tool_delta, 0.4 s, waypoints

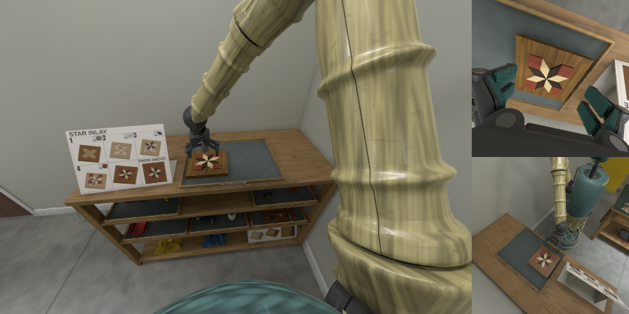R -155 456 608, -4 94 34, -99 0 -12, 112. Camera 612, 0 62 78, 100 0 0

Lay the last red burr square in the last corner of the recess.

R501498498501501500500
